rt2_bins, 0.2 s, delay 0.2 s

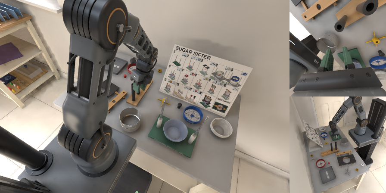R 409 6 183, -21 7 -98, 90 -39 -22, 29. Base. Camera -36 -217 741, 57 25 -78, 45 -89 5

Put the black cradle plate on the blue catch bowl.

0 126 169 117 124 122 89 177 128 128 128
